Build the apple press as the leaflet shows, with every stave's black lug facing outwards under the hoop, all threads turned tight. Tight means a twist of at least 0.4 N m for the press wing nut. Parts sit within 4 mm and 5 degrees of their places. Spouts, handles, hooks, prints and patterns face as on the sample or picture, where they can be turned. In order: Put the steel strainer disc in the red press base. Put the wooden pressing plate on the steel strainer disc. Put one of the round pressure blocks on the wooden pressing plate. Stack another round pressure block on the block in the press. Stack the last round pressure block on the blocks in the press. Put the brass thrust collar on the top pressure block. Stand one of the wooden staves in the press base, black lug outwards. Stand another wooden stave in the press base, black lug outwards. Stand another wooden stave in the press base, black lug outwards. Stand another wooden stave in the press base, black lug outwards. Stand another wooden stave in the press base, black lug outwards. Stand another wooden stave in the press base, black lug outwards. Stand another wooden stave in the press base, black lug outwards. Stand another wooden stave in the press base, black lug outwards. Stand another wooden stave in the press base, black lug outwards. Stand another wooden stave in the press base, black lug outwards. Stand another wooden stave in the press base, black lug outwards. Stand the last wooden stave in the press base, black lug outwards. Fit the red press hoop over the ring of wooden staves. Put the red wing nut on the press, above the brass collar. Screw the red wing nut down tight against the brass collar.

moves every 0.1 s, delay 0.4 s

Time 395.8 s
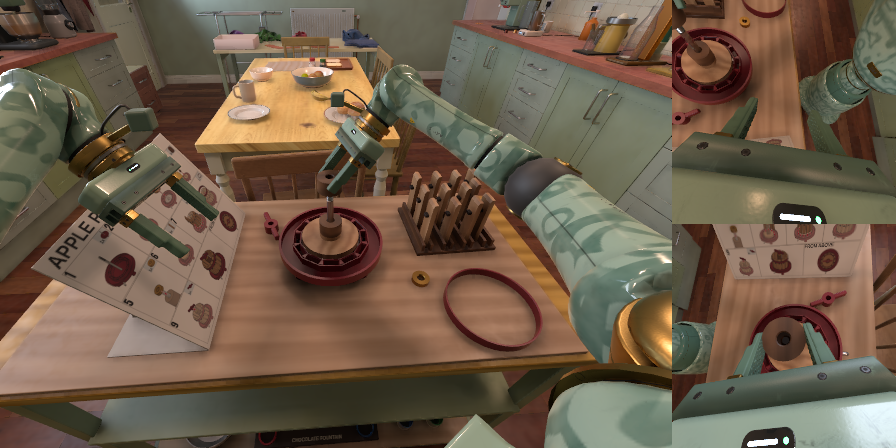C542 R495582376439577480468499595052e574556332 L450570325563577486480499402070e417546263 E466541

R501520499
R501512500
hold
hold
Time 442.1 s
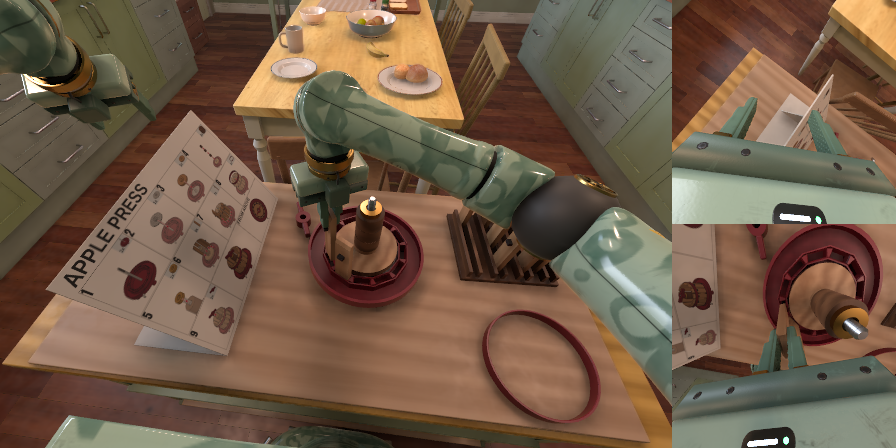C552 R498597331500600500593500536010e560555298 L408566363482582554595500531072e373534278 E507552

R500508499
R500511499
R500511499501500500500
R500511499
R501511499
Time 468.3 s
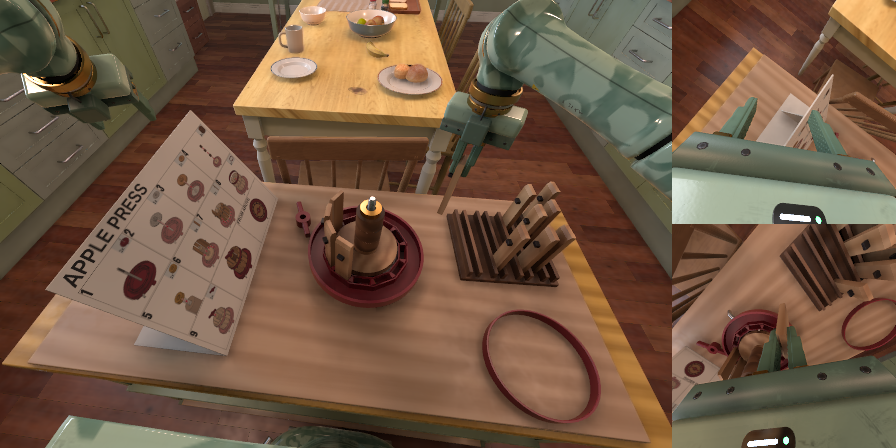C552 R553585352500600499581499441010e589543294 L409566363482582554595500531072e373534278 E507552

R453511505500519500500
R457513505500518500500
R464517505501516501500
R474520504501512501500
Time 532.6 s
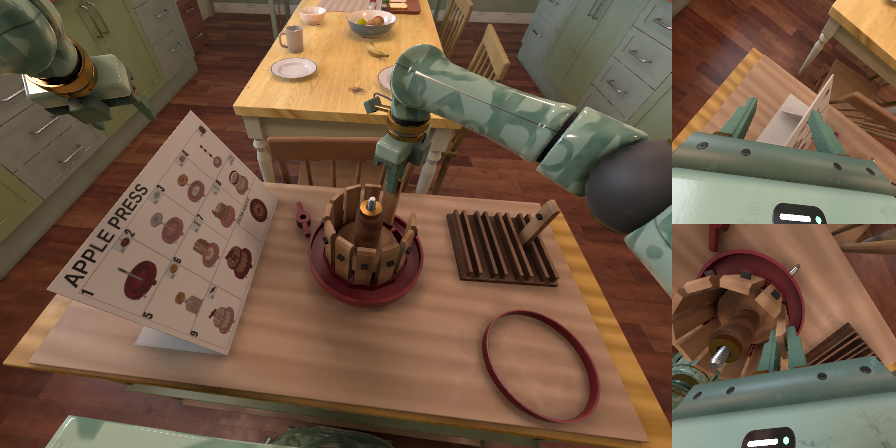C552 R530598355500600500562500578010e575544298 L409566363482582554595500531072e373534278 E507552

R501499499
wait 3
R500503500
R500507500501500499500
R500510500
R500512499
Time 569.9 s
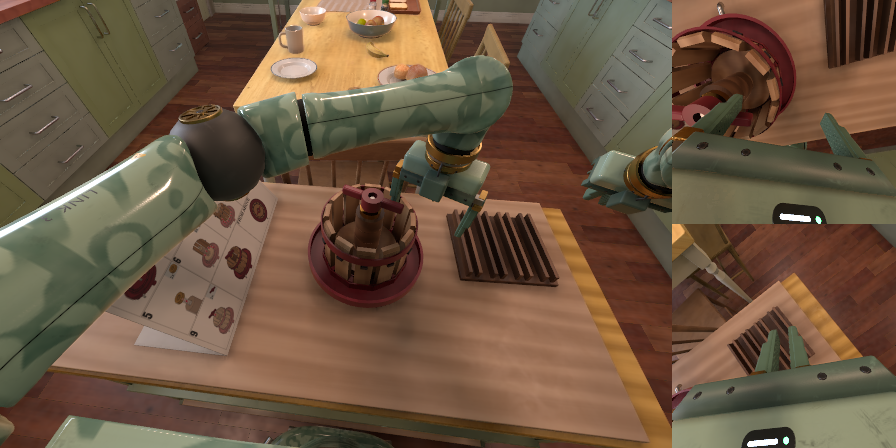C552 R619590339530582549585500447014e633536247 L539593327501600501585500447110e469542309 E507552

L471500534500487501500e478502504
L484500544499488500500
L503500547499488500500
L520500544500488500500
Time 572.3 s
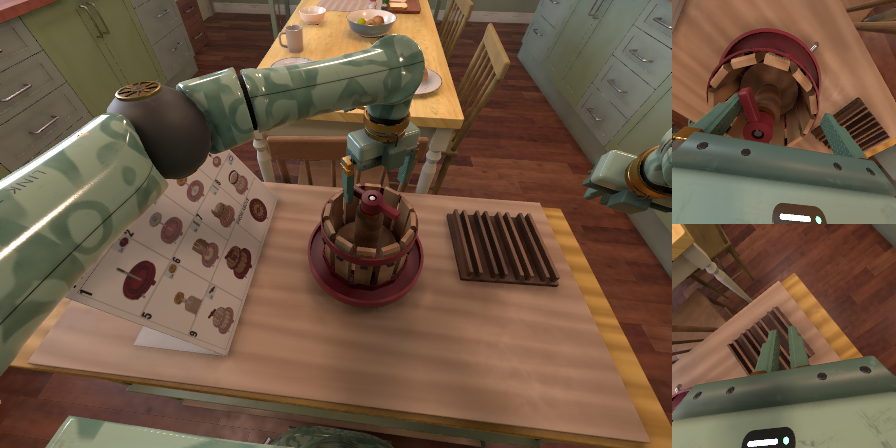C552 R619589339530582549585500448014e633536247 L519595345500600500591500542110e453538314 E507552

L499499494
L499499498
hold
hold
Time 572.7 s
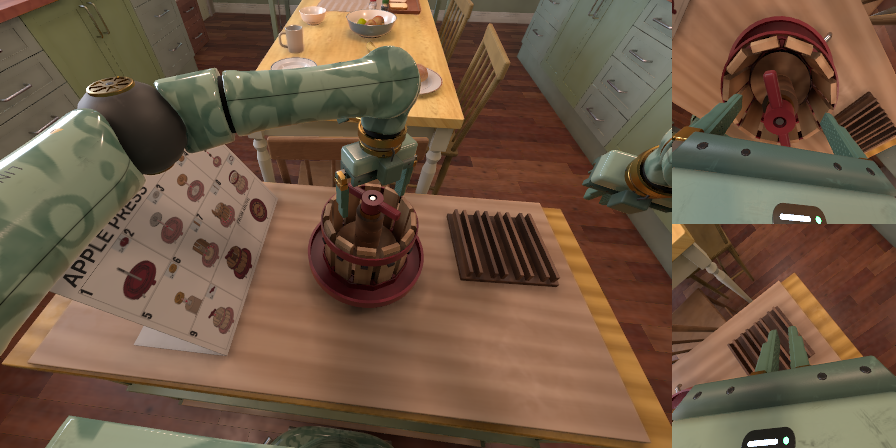C552 R619589339530582549585500448014e633536247 L517595338500600501591499542110e447538315 E507552

L499499499
L499499498500500500460
L499499499500500500460
L499499500500500500460
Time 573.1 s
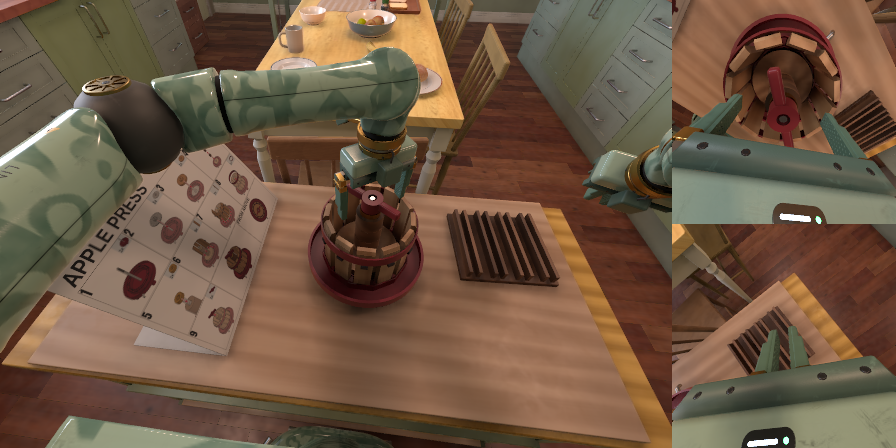C552 R619589339530582549585500447014e633536247 L517595338500600500591499542110e447538315 E507552

L500499500500500500460
L500500499500500500460
L499500499500500500462
L499500499500503500500
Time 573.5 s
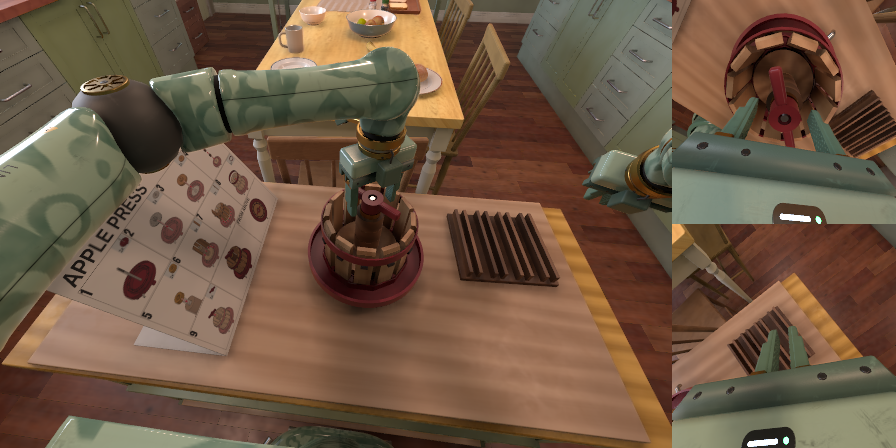C552 R619589339530582549585500447014e633536247 L516594338500600500591499542058e447538315 E507552

L499500499501522500500
L499500499501543501500
L499500499501554501500
L499500499501555501500
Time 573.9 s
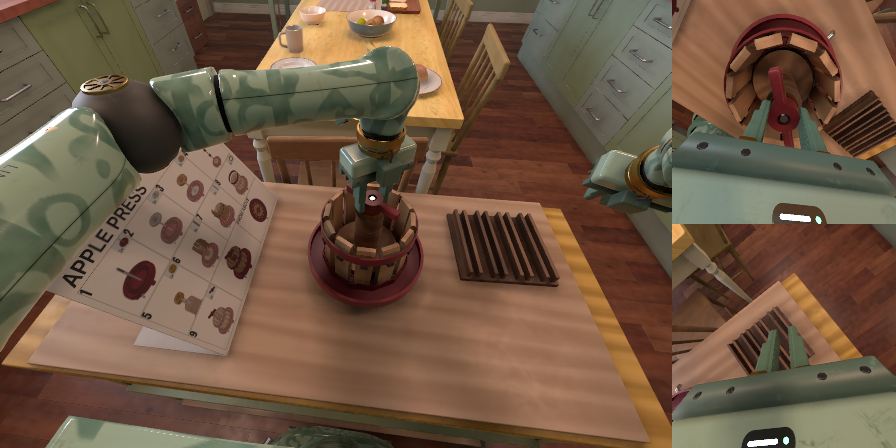C552 R619589339530582549585500447014e633536247 L516594338500600500591500541038e447538315 E507552

L498500499501556501500e502517497
L498501499501555501500
L498501499501555501500
L498501499501556501500
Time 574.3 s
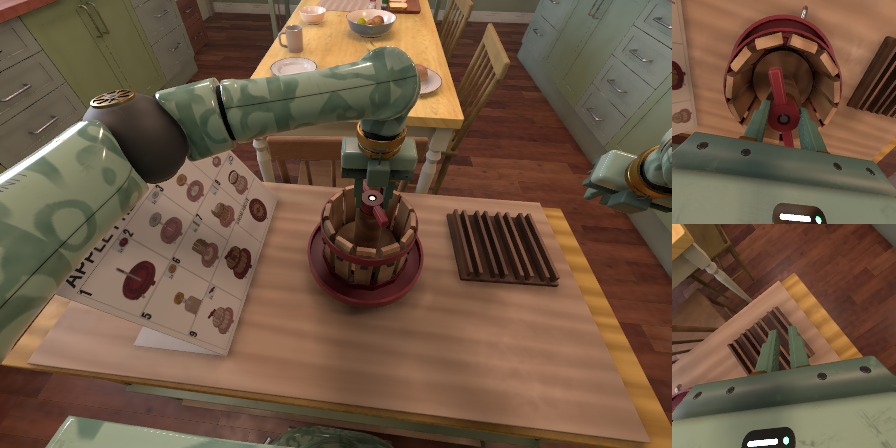C552 R619589339530582549585500448014e633536247 L517594338501600500596500472038e447542314 E507552

L497501499501556501500
L497501499502556501500e503516497
L497501500502556501500
L497501500502553501500
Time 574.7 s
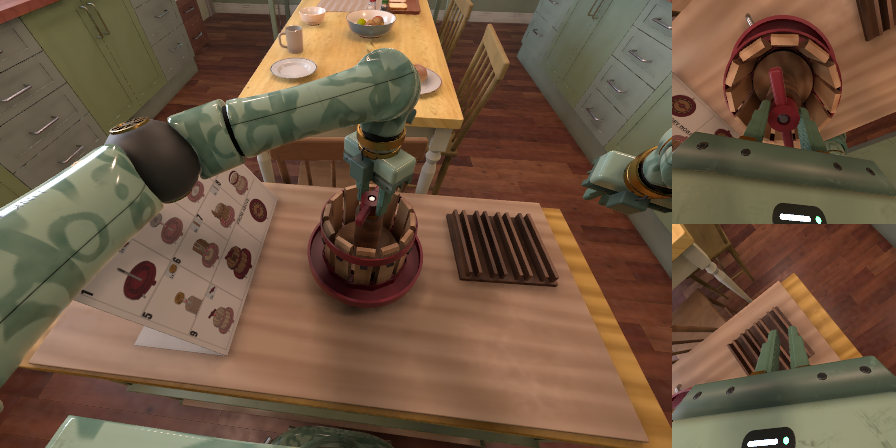C552 R619590339530582549585500448014e633536247 L517595338501600500546499411038e448549313 E507552

L497501500502544501500
L497501501502533500500
L497501501502529500500
L497501501502527500500e502511496
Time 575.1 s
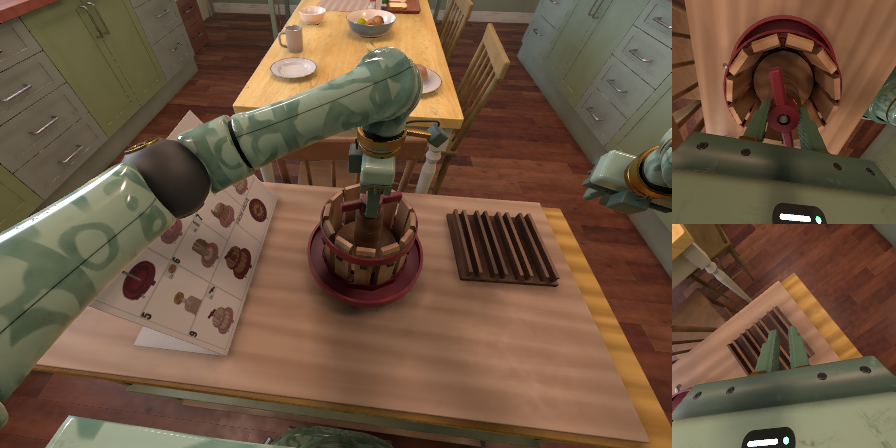C552 R619589339530582549585500448014e633536247 L517595337500600499476499403038e449553312 E507552

L497501501502527500500
L497501501502526500500
L497501501502517500500
hold
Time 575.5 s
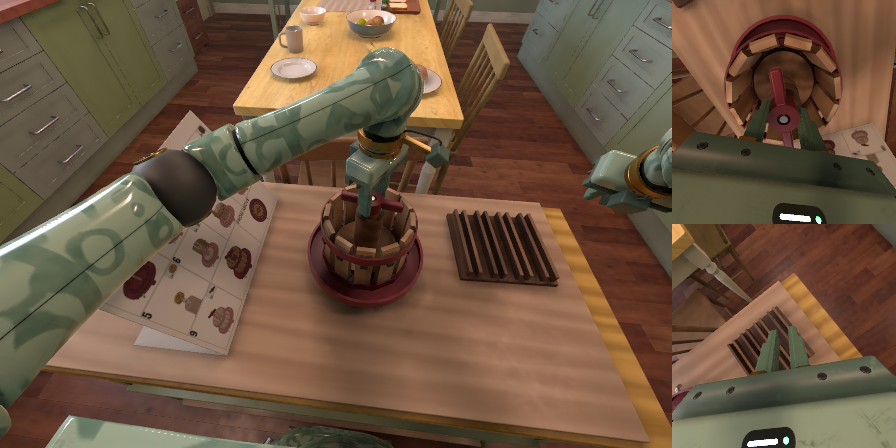C552 R619590339530582549585500447014e633536247 L517595337500600499429499429038e451557311 E507552

hold
L497501501502508500500
L497501501502514500500
L497501501502517500500
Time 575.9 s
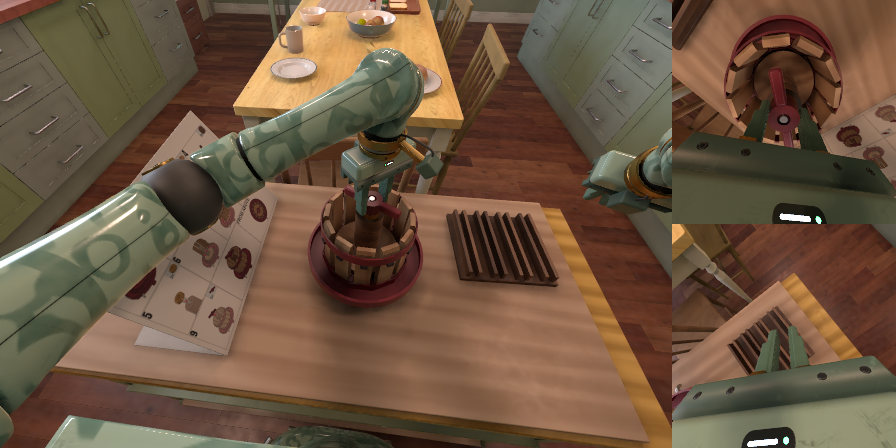C552 R619590339530582549585500447014e633536247 L517595337500600499415499447038e452559310 E507552

L497501501501516500500e497500501
L498501501501512500500
hold
L498501500
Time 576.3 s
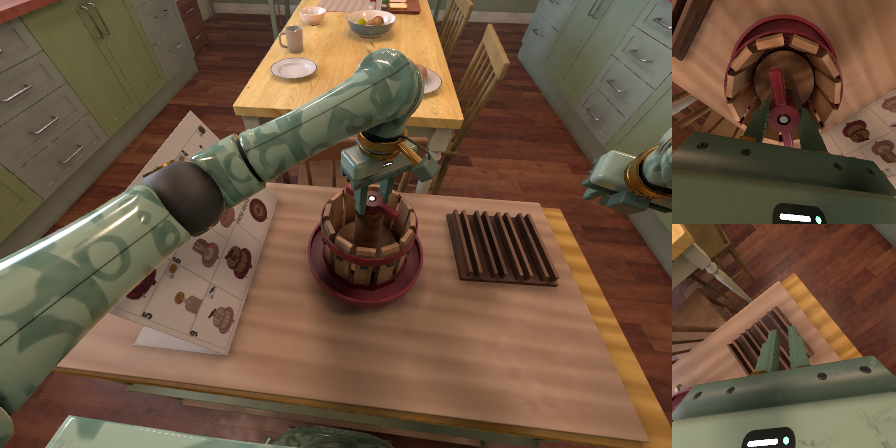C552 R619590339530582549585500448014e633536247 L517595337500600500410500457038e452559310 E507552

hold
L498501500501503500519
hold
hold
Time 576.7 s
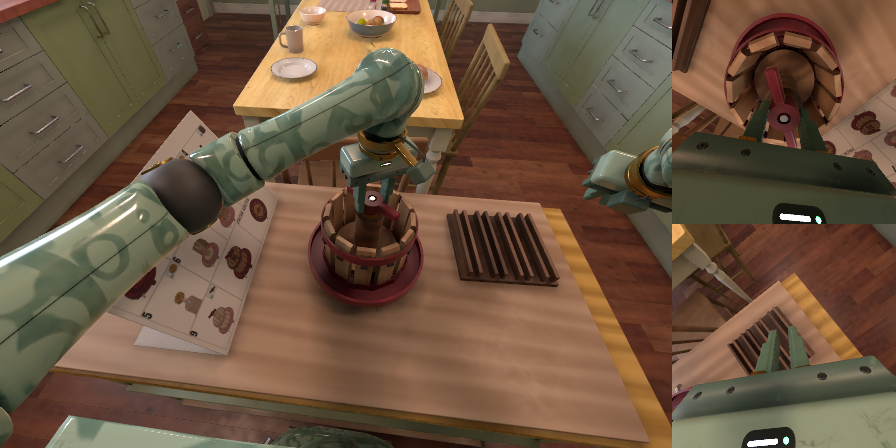C552 R619589339530582549585500448014e633536247 L517595337500600500406500466038e452559310 E507552

hold
L500498499
L500493499
L500487500
L500483500
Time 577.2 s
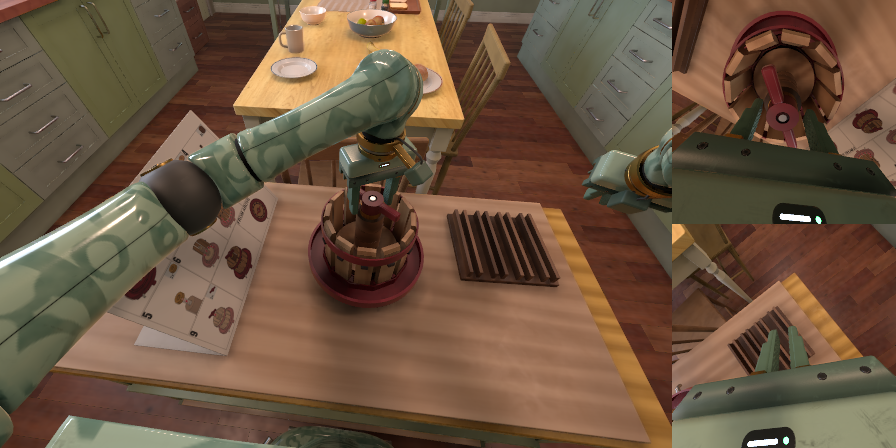C552 R619589339530582549585500447014e633536247 L516595338500600501405500468057e452559310 E507552

L500484499500497500500
L500489499500479499500
L500496499500459499500
L499499500499449500500
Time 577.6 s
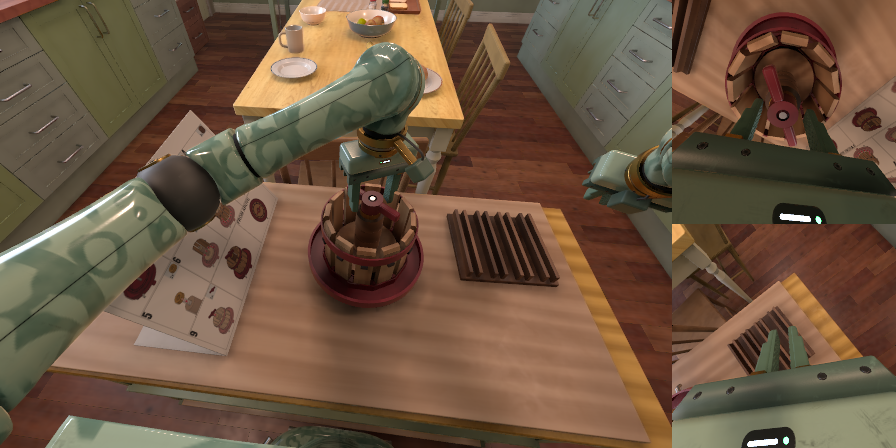C552 R619589339530582549585500447014e633536247 L516592338500600501405500469057e452557311 E507552

L500499500499446500500e496486503
L500499499500447499500
L500499499500447499500
L499499500500447499500
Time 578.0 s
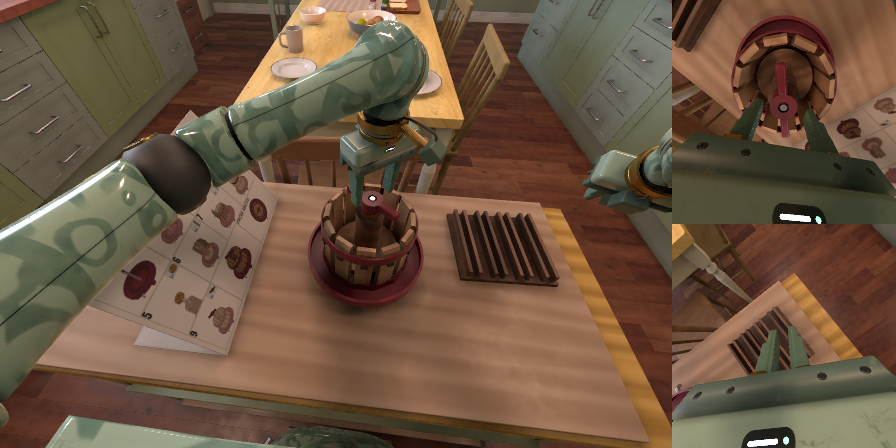C552 R619589339530582549585500447014e633536247 L516588337500600501425501434057e450549313 E507552

L500499500499447499500
L500499499499448499500e498489501
L500499499499447500500
L500500499500446500500
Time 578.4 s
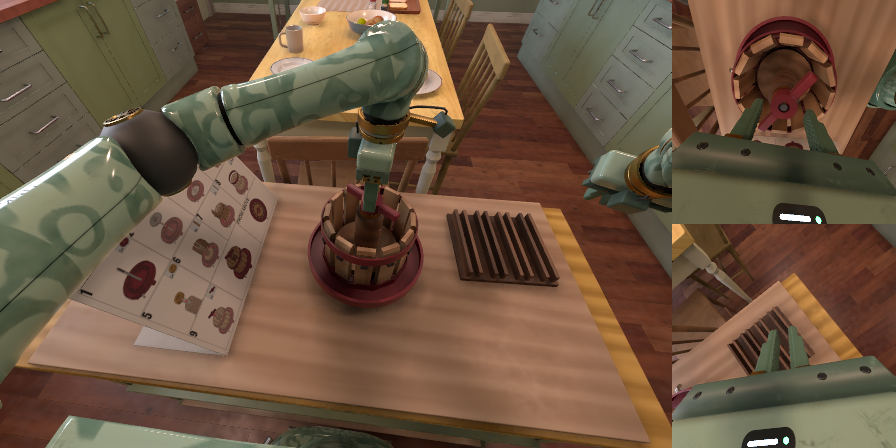C552 R619589339530582549585500448014e633536247 L516588337500600501494501400057e448543315 E507552

L500499500500447500500
L500499500500447499500
L500499500500447499500
L499499499500447499500
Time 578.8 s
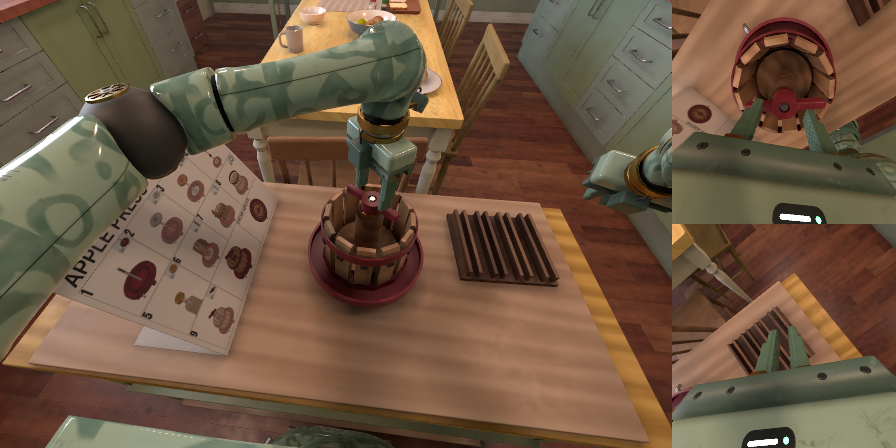C552 R619590339530582549585500448014e633536247 L516588338500600500566500425057e447537315 E507552

L500500499499451499500
L500506500499469499500
L500512500500489500500
L500516500
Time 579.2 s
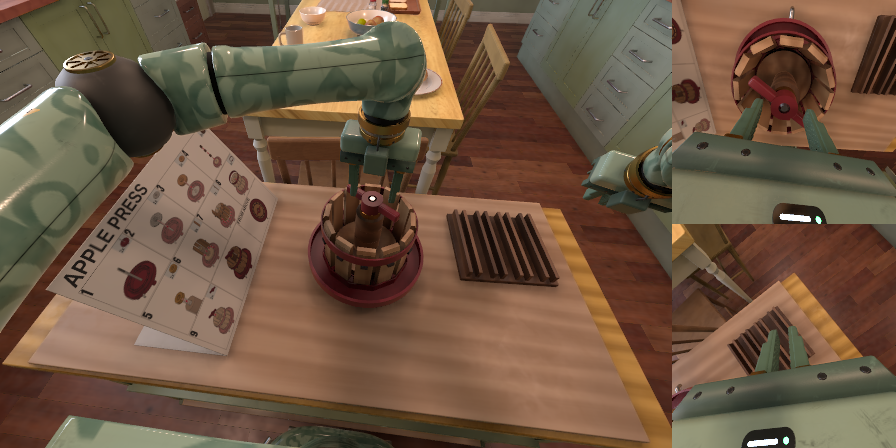C552 R619590339530582549585500448014e633536247 L516588338500600501600500494057e447530315 E507552

L500515499
L499509499
hold
hold
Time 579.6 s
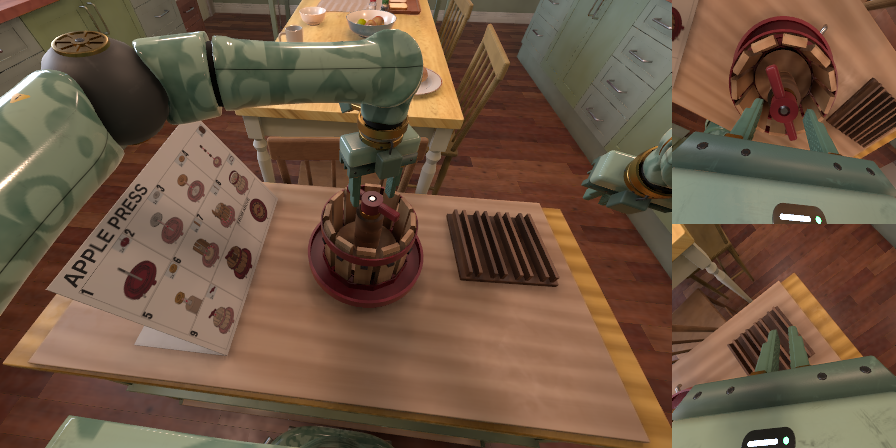C552 R619590339530582549585500448014e633536247 L516592338500600501595500531057e448530315 E507552

L500499499500500500460
L500500499500500500460
L500500500500500500460
hold
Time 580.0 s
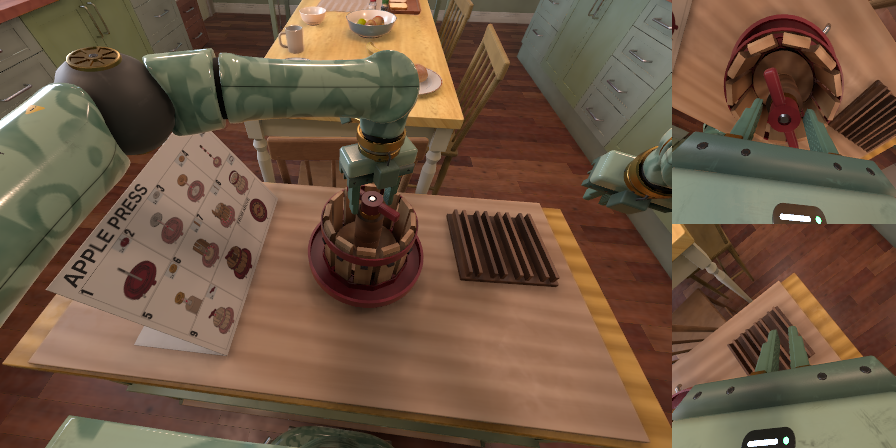C552 R619590339530582549585500447014e633536247 L516595338500600501595500531057e447532315 E507552

hold
L500499499
L499499499500500500462
hold
L499499499500504500500
L499499499500521500500
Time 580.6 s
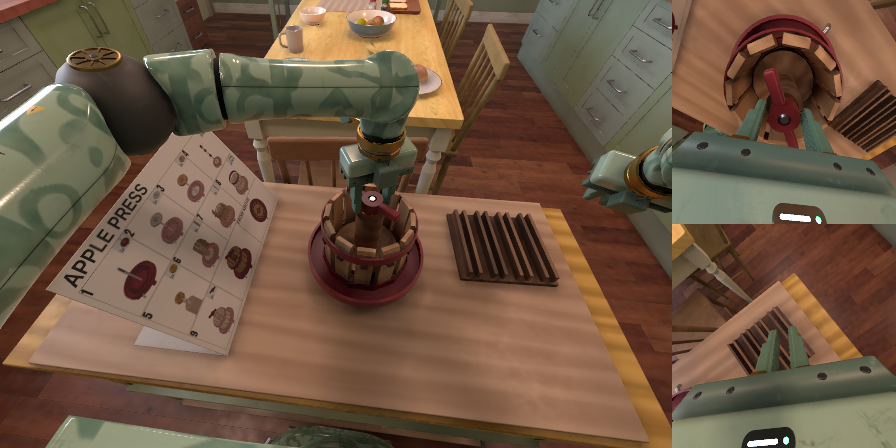C552 R619590339530582549585500447014e633536247 L516595338500600501595500531038e447532315 E507552

L499499499501542500500
L499500498501553500500e497518500
L499500499501555500500
L499500499500558500500
L499500499501564500500
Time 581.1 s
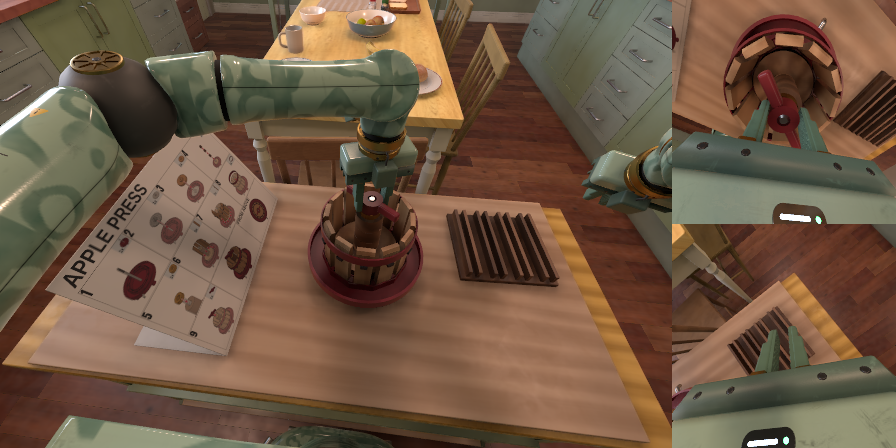C552 R619590339530582549585500447014e633536247 L516595338499600500599501513038e447532315 E507552

L500500499501560500500
L501500499501557500500
L501500499501557500500
L500501499501557500500
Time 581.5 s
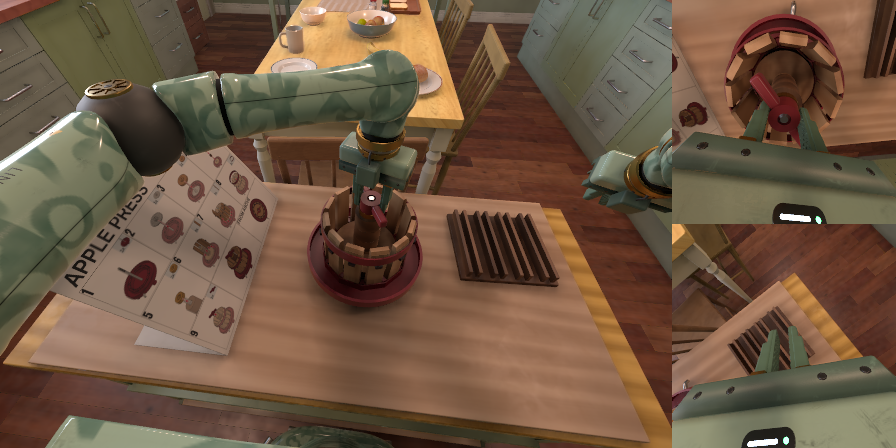C552 R619590339530582549585500448014e633536247 L516595338500600500576500435038e447540315 E507552

L499501499501557501500
L500501499501556501500e503518496
L500501500501557500500
L500501500501558500500
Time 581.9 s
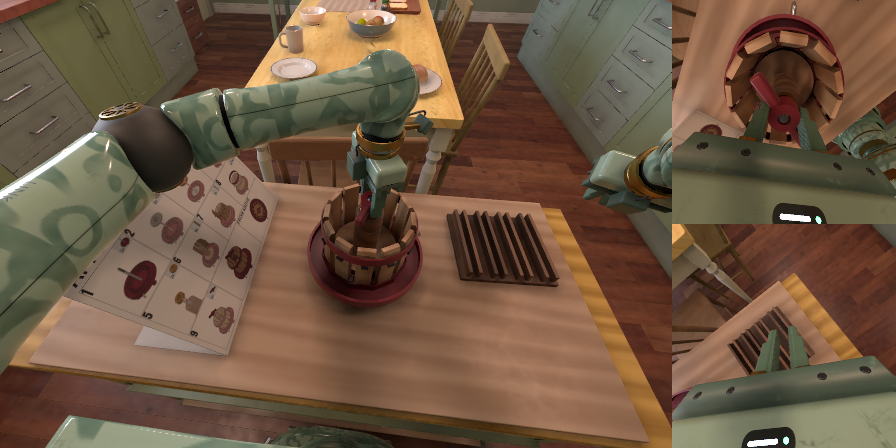C552 R619590339530582549585500448014e633536247 L516595338500600500519500402038e447544314 E507552

L500501499501557500500
L500502499501556500500
L500502499501557500500
L500502499501556500500
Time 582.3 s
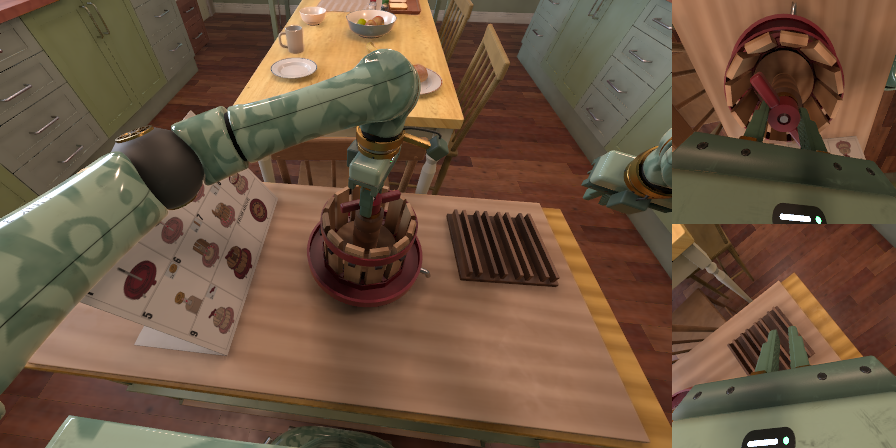C552 R619590339530582549585500448014e633536247 L516595338500600500446500416037e449550313 E507552

L500502499501556500500
L500502499501557500500e506517494
L500502499501557500500
L500502499501557500500e503509496
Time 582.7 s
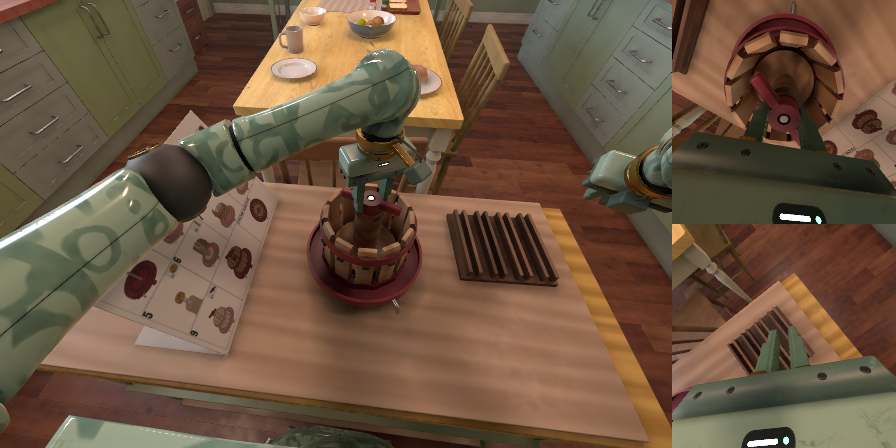C552 R619589339530582549585500447014e633536248 L516595338500600500401500486037e450556312 E507552

L501503499501556500500e500502499
L500503499501556500500
L500503499501557500500e500504499
L500503500502556500500
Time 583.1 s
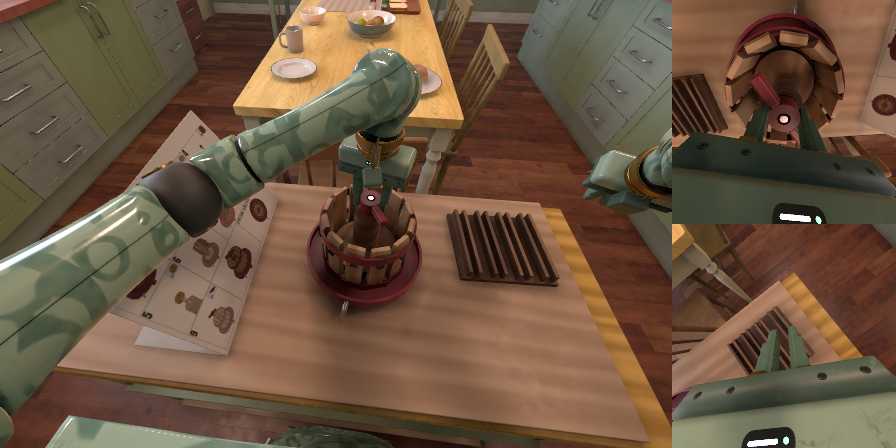C552 R619589339530582549585500447014e633536247 L516595338500600500419500559038e452560310 E507552

L500503500502547500500
L499503499502537500500
L499503500502534500500
L499503500502534500500
